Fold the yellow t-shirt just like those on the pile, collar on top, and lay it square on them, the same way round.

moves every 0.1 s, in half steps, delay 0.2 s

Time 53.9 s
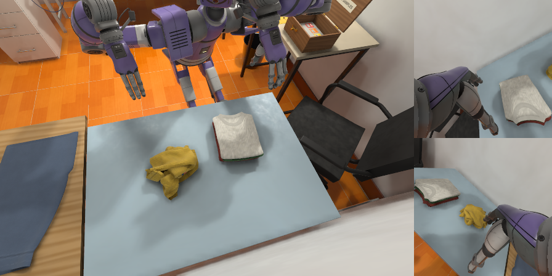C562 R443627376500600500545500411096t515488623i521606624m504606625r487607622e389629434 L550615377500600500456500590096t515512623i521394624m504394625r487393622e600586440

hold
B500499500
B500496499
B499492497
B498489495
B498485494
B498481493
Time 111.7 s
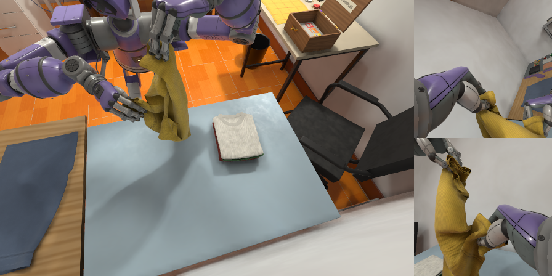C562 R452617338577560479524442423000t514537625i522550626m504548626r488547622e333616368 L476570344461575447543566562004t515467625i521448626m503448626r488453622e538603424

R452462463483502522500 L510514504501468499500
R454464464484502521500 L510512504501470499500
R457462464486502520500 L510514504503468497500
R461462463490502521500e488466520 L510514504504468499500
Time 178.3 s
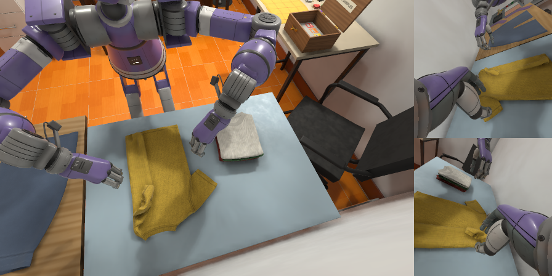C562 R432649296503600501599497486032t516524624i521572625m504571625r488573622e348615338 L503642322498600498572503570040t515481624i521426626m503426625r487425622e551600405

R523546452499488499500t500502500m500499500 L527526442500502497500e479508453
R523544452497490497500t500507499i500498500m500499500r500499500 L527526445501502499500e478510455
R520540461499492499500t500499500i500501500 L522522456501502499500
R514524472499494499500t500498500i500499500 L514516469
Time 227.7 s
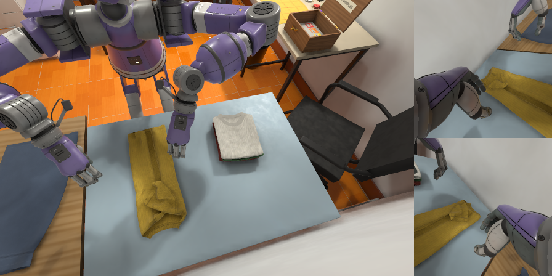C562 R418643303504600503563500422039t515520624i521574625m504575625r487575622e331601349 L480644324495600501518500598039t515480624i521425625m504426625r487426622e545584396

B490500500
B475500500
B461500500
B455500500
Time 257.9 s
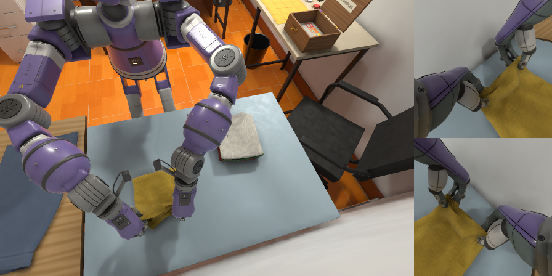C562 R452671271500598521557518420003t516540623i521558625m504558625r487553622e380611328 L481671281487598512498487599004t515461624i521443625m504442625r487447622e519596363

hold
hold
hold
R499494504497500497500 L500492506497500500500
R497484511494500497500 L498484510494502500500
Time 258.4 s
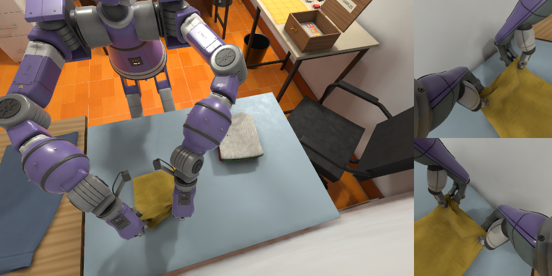C562 R452671271500598521557518420003t516540623i521558625m504558625r487553622e380611328 L481671281487598512498487599004t515461624i521443625m504443625r487447622e519597363

R494474517493500496500 L497474517492502500500
R493468524492500494500 L493470524489502500500
R493466527490500493500 L493466527487504498500
R493470527490500493500e456482507 L493468527489504500500
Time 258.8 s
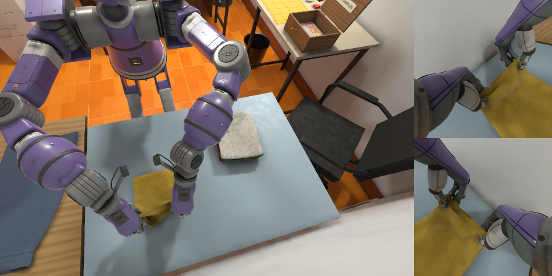C562 R451667274503598517557513419003t516540623i521558625m504558625r487553622e373609328 L481667283487599507499492600004t516461624i521443625m504443625r487447622e524592366

R491470528490498493500i500493498m500496498 L493468527487504501500
R491470528490498493500 L494470528487502501500
R491472528492500491500 L494472528489502500500e524480527
R491472528492500491500t501509497 L493472530489504500500e521484524
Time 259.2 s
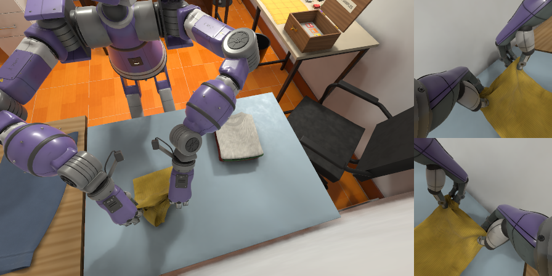C562 R449660279508599509558503419003t516540623i521558625m504558625r487553622e364605330 L479660289487599498501502600004t516461624i521443625m504443625r487447622e530588372

R490472530490500493500 L491472531489504500500e521488524
R491474531492500494500 L491474531489502500500
R493480527493500496500 L494480525490502501500
R493488518494500497500 L496486518493502501500
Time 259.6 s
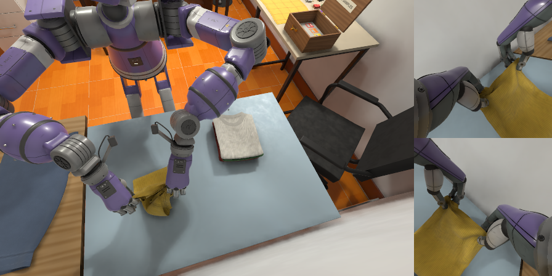C562 R448654285514599502558493419003t516540623i521558625m504558625r487553622e356604333 L477654295487599489503511599004t516461624i521443625m504443625r487447622e534585377

R496494510497500497500
R500498503
L500500500
hold
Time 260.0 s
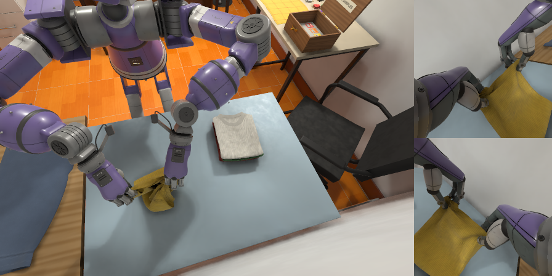C562 R447651289516599498557489419003t516540623i521558625m504558625r487553622e353604334 L477651298487598485504516599003t516461624i521443625m504443625r487447622e536586380

hold
hold
hold
hold
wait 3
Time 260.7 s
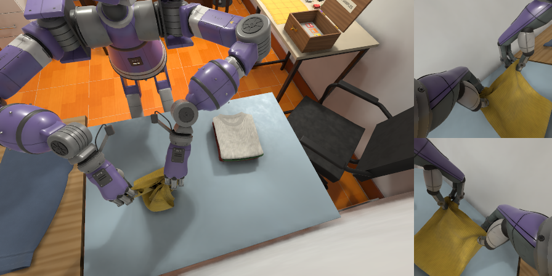C562 R447651289516599499557490419003t516540623i521558625m504558625r487553622e353604334 L477651299487598485504515599003t516461624i521443625m504443625r487447622e536585380

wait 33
R500488500499500499500 L500488500
R500474500494502497500 L500474500497498500500
R499458501493502496500 L501458499494496500500
R497450500492502494500 L501448499494496500500e500470511
R499446496492502494500 L503444497496496499500e500470511
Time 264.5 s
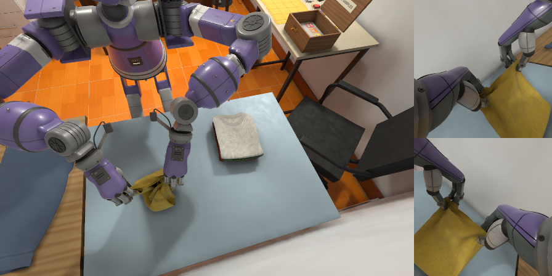C562 R447646289518598495557486419003t516540623i521558625m504558625r487553622e352602334 L477646298487598483503517598003t516461624i521443625m504443625r487447622e537584381

R501448496492502494500 L503448494496496499500e497474508
R503450494493504496500 L504452490494498500500
R503452489493504496500e499478501 L504452487494502500500
R506454483494502497500 L506452480494502500500
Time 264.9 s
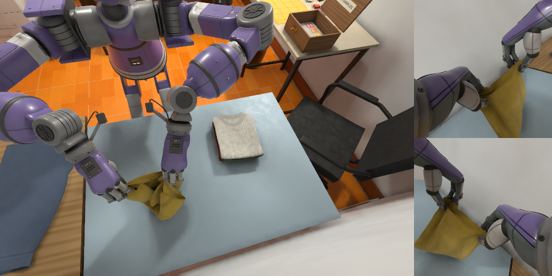C562 R447635287522597489554479419003t516540623i521558625m504558625r487553622e351599335 L477635297488597479501521598003t516461624i521443625m504443625r487447622e536578383

R507458476496502496500 L507456473493502501500
R509460469496502496500 L510458468493502501500
R509458463494502497500 L513460462494502500500
R512458461494504497500 L513460456493504499500
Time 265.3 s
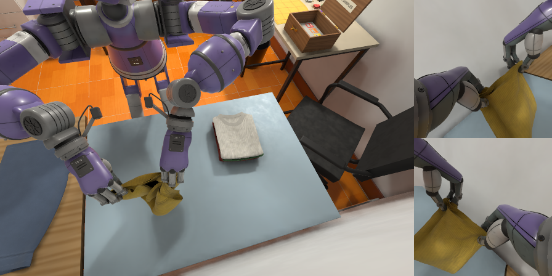C562 R448626282524596485552474419003t516540623i521559625m504558625r487553622e353595334 L479625291487596475502526597003t516461624i521443625m504443625r487447622e536575383

R512464458494504497500 L512464455493504499500
R509472463494502497500 L510472462494502500500e485492487
R507480473 L509482469496500501500e487494490
R504490484 L506490483
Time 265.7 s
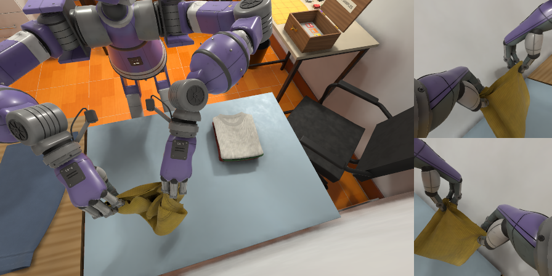C562 R451618274526595481550470419003t516540623i521559625m504558625r487553622e357593332 L482618282487595471505530595003t516461624i521443625m504443625r487447622e533573381

R503496494499502499500
R500500500
hold
hold
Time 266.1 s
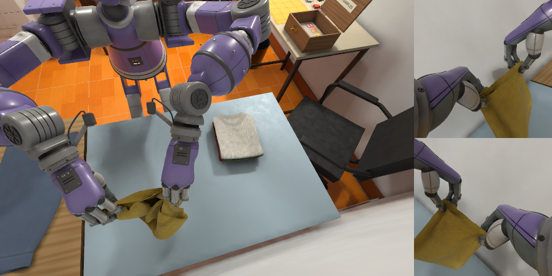C562 R452616272526594480549469419003t516540623i521559625m504558625r487553622e359592332 L482616280487594470504531595003t516461624i521443625m504443625r487447622e532573380

hold
hold
hold
hold
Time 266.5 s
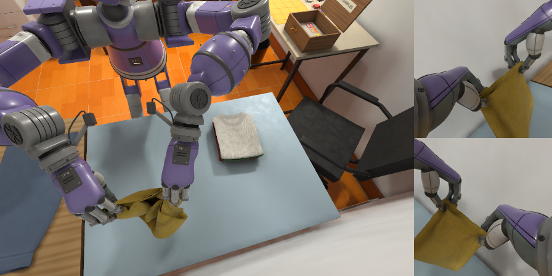C562 R452616272526594480549469419003t516540623i521559625m504558625r487553622e359593332 L482616280487594470504531595003t516461624i521443625m504443625r487447622e532573380

hold
hold
hold
hold
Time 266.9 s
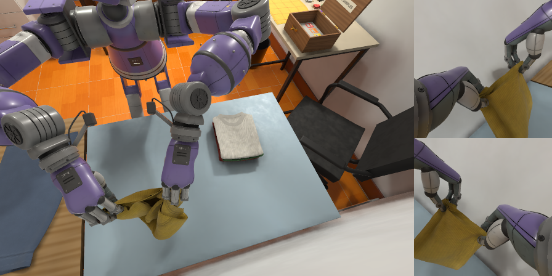C562 R452616272526594480549469419003t516540623i521559625m504558625r487553622e359593332 L482616280487594470504531595003t516461624i521443625m504443625r487447622e532573380

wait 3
B499501500
B498504499
B497508498
B496511498
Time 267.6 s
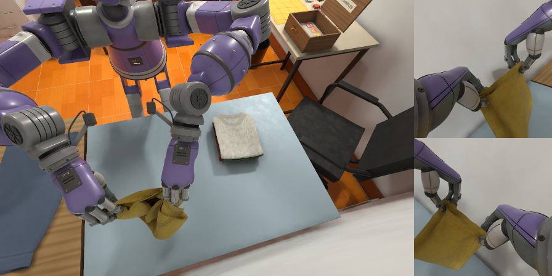C562 R452617272526594480549469418003t516540623i521559625m504558625r487553622e359593332 L482616280487594470504531595003t516461624i521443625m504443625r487447622e532573380

B494514498
B493517497
B492520496
B491523496
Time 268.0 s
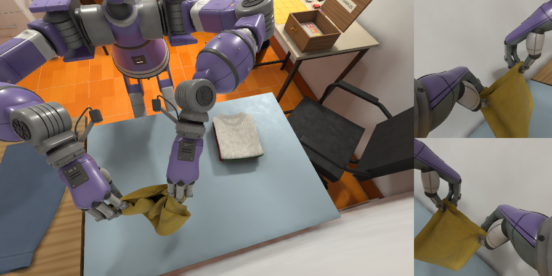C562 R455617275526594480548469418003t516540623i521559625m504558625r487553622e363593337 L486617283486594470505531595003t516461624i521443625m504443625r487447622e537573383

B490526496
B489528495
B488530494
B488532494
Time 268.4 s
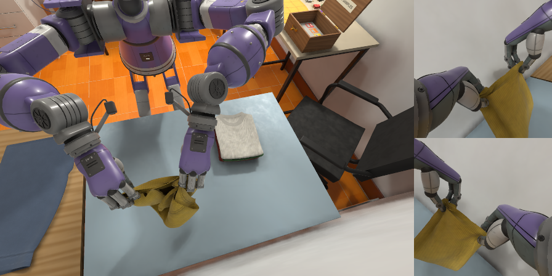C562 R462617281526594479547469418003t516540623i521559625m504558625r487553622e372593344 L493616289486594470506531595003t516461624i521443625m504443625r487447622e546573389

B487534494
B486536494
B486536493
B485538493
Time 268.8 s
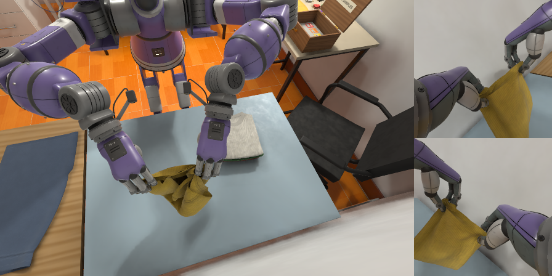C562 R472616289526594479546469417003t516540623i521559625m504558625r487553622e383593354 L503616296485594471508531595003t516461624i521443625m504443625r487447622e558573395

B485539493
B484540493
B484540493
B485540493
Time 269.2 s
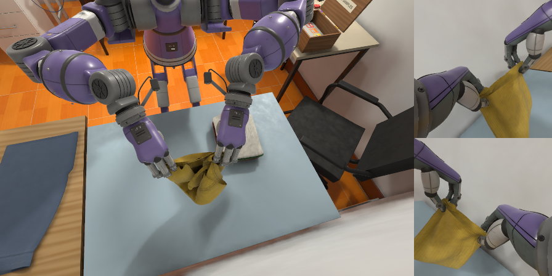C562 R483616299525594478544469416003t516540623i521559625m504558625r487553622e396593366 L514616305485594471510531595003t516461624i521443625m504443625r487447622e572573403

B485539493
Rt501509497 B485539493
B485538493
B486537493
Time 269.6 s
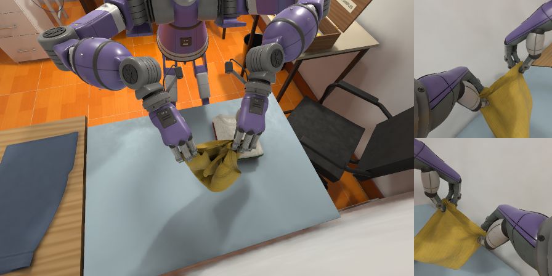C562 R495616308525594478542469415003t515540623i521559625m504558625r487553622e409593377 L527616314484594471512531594003t516461624i521443625m504443625r487447622e586573411

B486535493
B487534494
B487532495
B488530495
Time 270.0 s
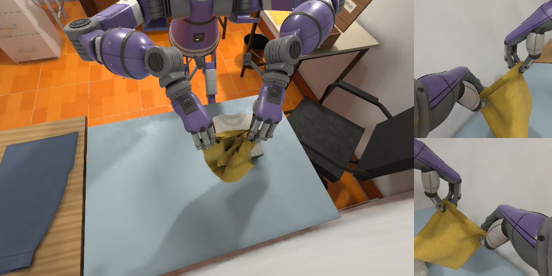C562 R507616317524594477540469414003t515540623i521559625m504558625r487553622e422593387 L538616322484594471514531594003t516461624i521443625m504443625r487447622e599573417

B489527495
B490525495
B491523495
B493520496
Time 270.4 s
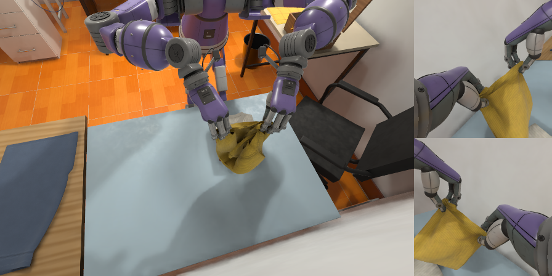C562 R516616324524594477539469413003t515540623i521559625m504558625r487553622e432593395 L547616328483594472515531594003t516461624i521443625m504443625r487447622e609573422

B494516497
B495513498
B496510498
B497508499
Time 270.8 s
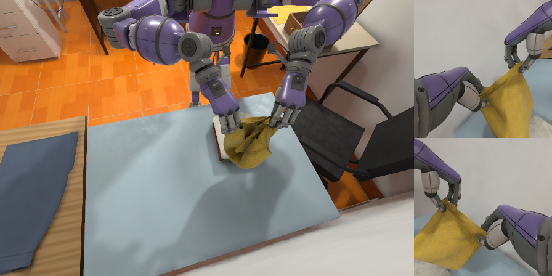C562 R522616327523594477538469413003t515540623i521559625m504558625r487553622e438593399 L553616332483594472516531594003t516461624i521443625m504443625r487447622e616573425

hold
hold
hold
hold
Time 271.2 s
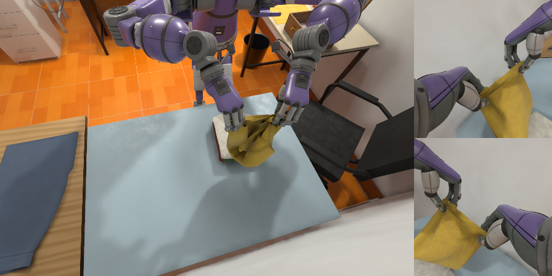C562 R524616329523594477538469413003t515540623i521559625m504558625r487553622e439593400 L556616333483594472516531594003t516461624i521443625m504443625r487447622e617573426

hold
hold
hold
hold
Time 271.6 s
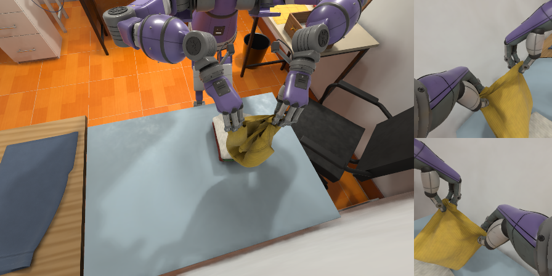C562 R524616329524594477538469413003t515540623i521559625m504558625r487553622e439593400 L555616333483594472516531594003t516461624i521443625m504443625r487447622e617573426

hold
hold
hold
hold
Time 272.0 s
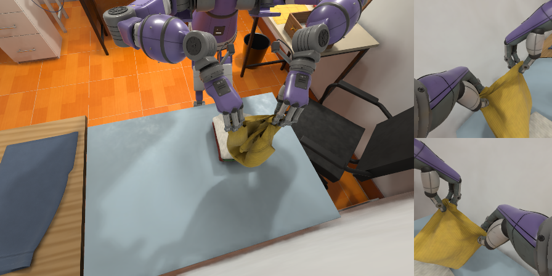C562 R524616329524594477538469413003t515540623i521559625m504558625r487553622e439593400 L555616333483594472516531594003t516461624i521443625m504443625r487447622e617573426

hold
hold
R500500492 L502500490
R502502482499502499500 L503502477499502501500
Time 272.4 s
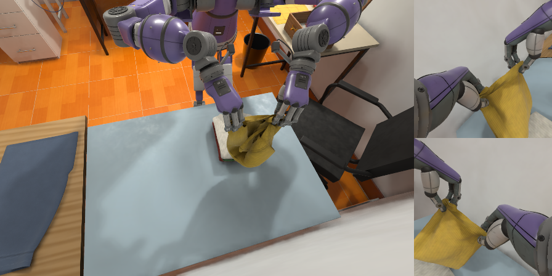C562 R524616329524594477538469413003t515540623i521559625m504558625r487553622e439593400 L555616333483594472516531594003t516461624i521443625m504443625r487447622e617573426

R506504472499504499500 L505504468497504500500
R506506466497504500500 L506506460497504500500
R506508463497504500500 L506508458497504500500
R506512466497504500500 L506512460497506500500
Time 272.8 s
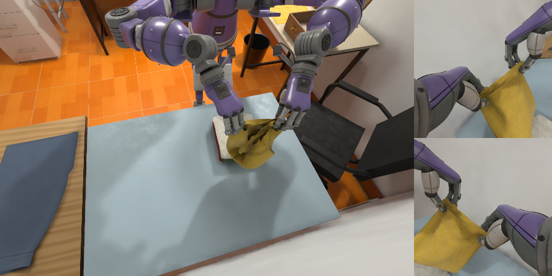C562 R524617324524594476536468412003t515540623i521559625m504558625r487553622e443593399 L556617328482594471518532593003t516461624i521443625m504443625r487447622e615575423

R505512470496504499500 L506514466497506500500
R503514475496504499500 L506514469496504501500
R503518477499504499500 L505518470496504501500
R504522479499504499500 L505522473e487518487
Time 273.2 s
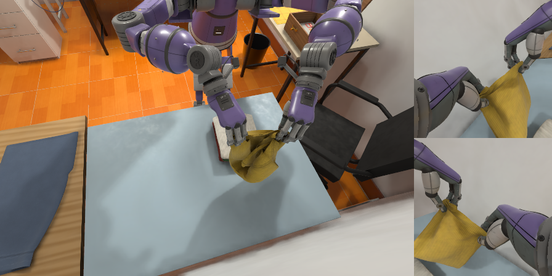C562 R525619317523593473534466412003t515540623i521559625m504558625r487553622e447595397 L557620319481594470522533592003t516461624i521443625m504443625r487447622e612580419

R504528482496504499500 L504528476499504501500e487518487
R503534483496504499500 L504534479497504500500
R503538486497504500500 L503538480496504501500
R503540489497504500500e510516496 L503540483496504501500
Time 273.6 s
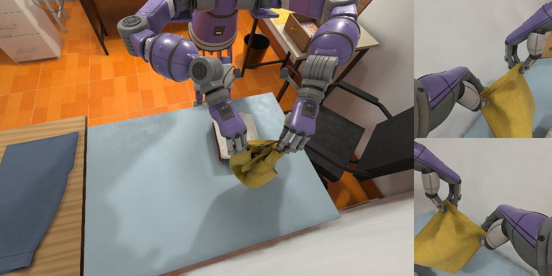C562 R526625313523593471531464412003t515541623i521559625m504558625r487553622e449599396 L558625314479593469524535590003t516461624i521443625m504443625r487447622e609585416

R503536492497504500500e504512499 L504538487
R501528496 L503526492
R500514497 L500514497
hold
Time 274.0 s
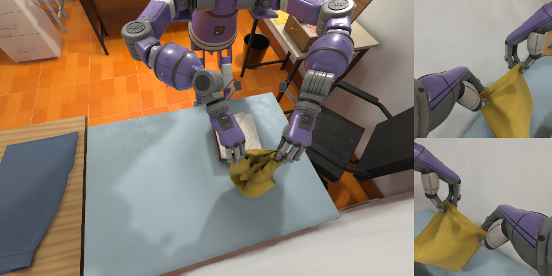C562 R527633310523592468528463412003t515541623i521559625m504558625r487553622e451602395 L559633310478592468526537589003t516461624i521443625m504443625r487447622e608591414

L501500501500502500500
L501500501
hold
hold
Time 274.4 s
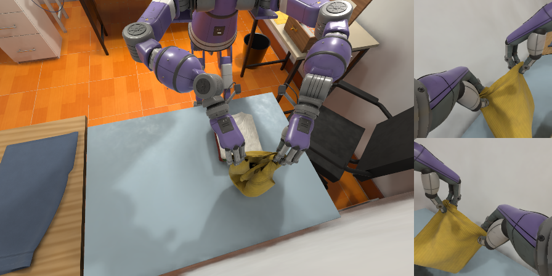C562 R527634310523592468528463412003t515541623i521559625m504558625r487553622e451602395 L559634310478592468527537589003t516461624i521443625m504443625r487447622e608591414

R499500501
hold
hold
hold
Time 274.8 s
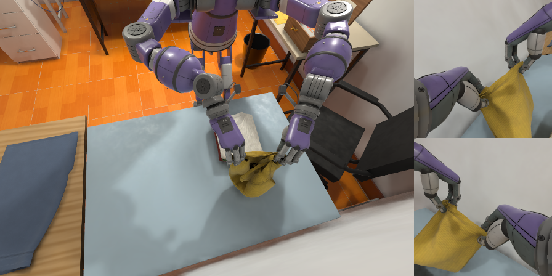C562 R527634310523592468528463412003t515541623i521559625m504558625r487553622e451602395 L559634310478592468527537589003t516461624i521443625m504443625r487447622e608591414

hold
hold
hold
hold
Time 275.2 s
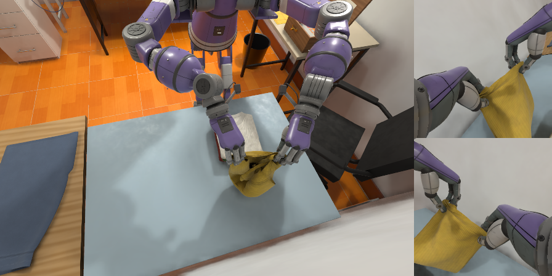C562 R527634310523592468528463412003t515541623i521559625m504558625r487553622e451602395 L559634310478592468527537589003t516461624i521443625m504443625r487447622e608591414

hold
hold
R500506506 L499506507
R500510514 L498510516500498500500
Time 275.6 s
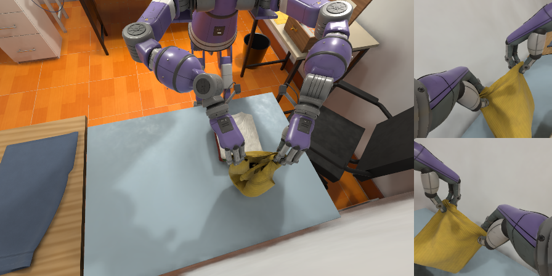C562 R527634310523592468528463412003t515541623i521559625m504558625r487553622e451602395 L559634310478592468527537589003t516461624i521443625m504443625r487447622e608591414

R498514524500498500500 L498512527
R497512531 L497512534500496500500
R495506532499496499500 L497506537499496501500
R495496532499494499500 L497496537497496500500e525486520
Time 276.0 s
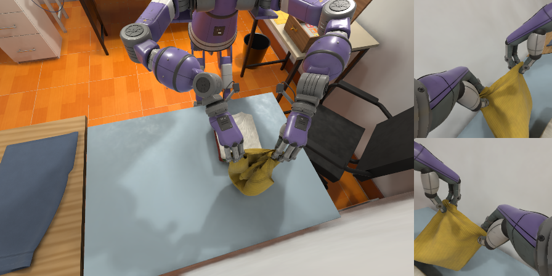C562 R526636315523592468529463412003t515541623i521559625m504558625r487553622e447604396 L558636315479592467525537589003t516461624i521443625m504443625r487447622e612589416

R494490534499494499500 L497490540497496500500
R495486535497496497500 L494486540499494501500
R495490535496496499500 L495490541499494501500t500494498
R497494534497496500500 L495492541496496501500t500495499
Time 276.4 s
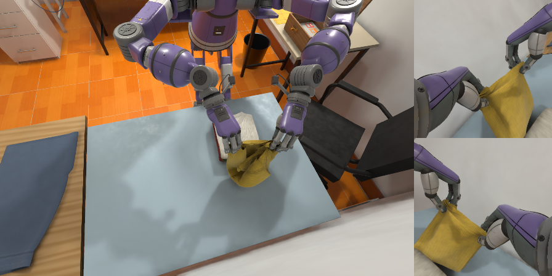C562 R525635322526591468532460414003t515541623i521559625m504558625r487553622e441605399 L557635324479591465522539589003t516461624i521443625m504443625r487447622e618588421

R497498534499496499500 L497496540496496501500
R495500535496496499500 L497500540496496501500t500496499
R494500537496496499500e473498515 L494500540496496501500r500501500
R495500535496494499500 L494500540496496501500
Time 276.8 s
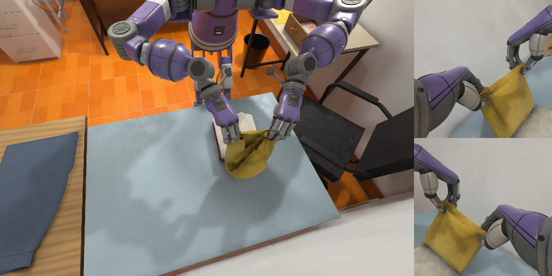C562 R525634330527590466534458416002t515541623i521559625m504558625r487553622e436606402 L557634332480590461518542589003t516461624i521442625m504443625r487447622e624591425

R495500535496496499500 L495500541494496500500
R495502535497496497500 L495500541494498500500
R495500530497496497500 L495500532497498500500e514504514
R497500523 L497500523499498501500e510502510
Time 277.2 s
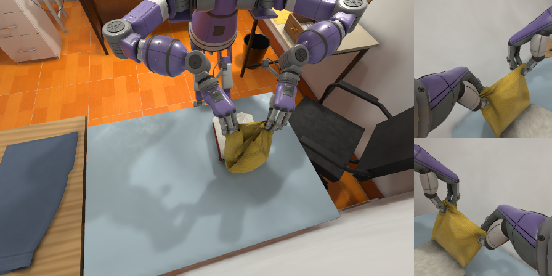C562 R524634337530588464536454419002t515541623i521559625m504558625r487553622e431606405 L555634341480588457516546587003t516461624i521442625m504443625r487448622e628594429

L497500511e506500506
Le503500503
hold
hold
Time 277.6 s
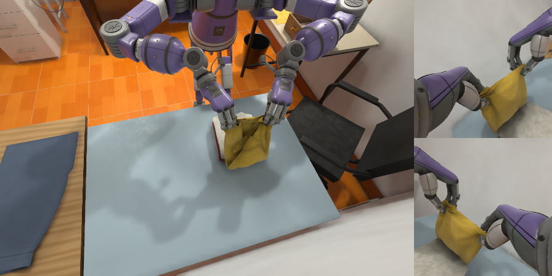C562 R523634340531588463536454419002t515541623i521559625m504558625r487553622e429607406 L555634344480588456515547587003t516461624i521442625m504443625r487448622e629594431

L500500500
R500500500497500500500
hold
R500500500500500500500
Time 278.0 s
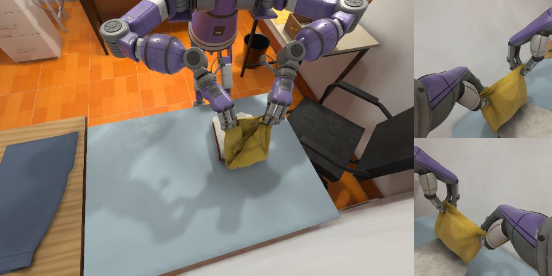C562 R523634340530588463536453419002t515541623i521559625m504558625r487553622e429607406 L555634344480588456515547587003t516461624i521442625m504443625r487448622e629594431

hold
hold
hold
R500500508 L500502508497500500500
R498502516497500500500 L498504516
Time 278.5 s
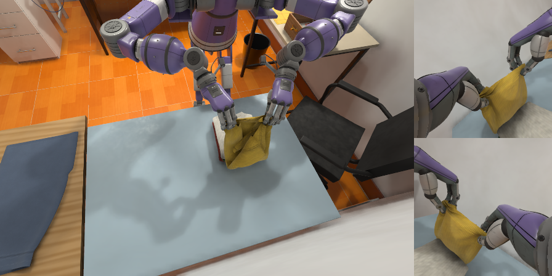C562 R523634340530588463536453419002t515541623i521559625m504558625r487553622e429607406 L555634344480588456515547587003t516461624i521442625m504443625r487448622e629594431

R497508525496500499500 L498506524496500501500
R497512531494500497500 L497510531496500501500
R497512534494500497500 L497512534496500501500
R497512531496500499500 L498512533494500500500
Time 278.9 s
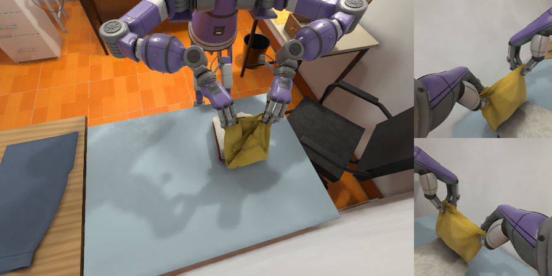C562 R523635344531587461536451421002t515541623i521559625m504558625r487553622e427610408 L555635348480587454515549586003t516461624i521442625m504443625r487448622e631597433

R498516530497500497500 L498516530494500500500e508512511
R498518530497500497500 L497518528
R497518528496500499500 L497518528497500500500
R497520528 L497520528496500501500
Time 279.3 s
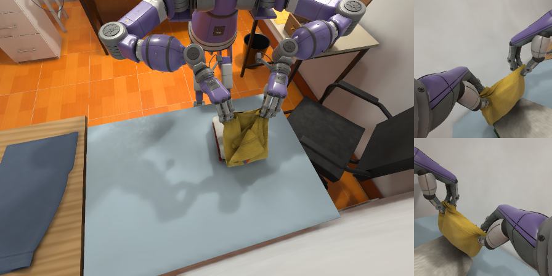C562 R523638351533585458535448422002t515541623i521559625m504558625r487553622e424613411 L554638355480585451514552584003t516461624i521442625m504443625r487448622e634600436

R497524528497498500500 L498524527496500501500
R497524525496500499500e491512511 L498524524
R497520520 L497520520497500500500
R498516513499500499500 L497516514
